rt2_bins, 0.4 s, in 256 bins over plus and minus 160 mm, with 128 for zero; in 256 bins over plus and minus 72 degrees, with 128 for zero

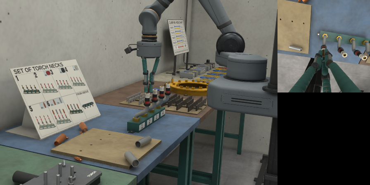R 460 -62 173, -1 0 -100, 79 -62 0, 9. Base. Camera -125 1324 475, 40 -89 -21, -91 -42 3

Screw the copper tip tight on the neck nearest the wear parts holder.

0 128 128 128 127 128 76 255 128 128 128
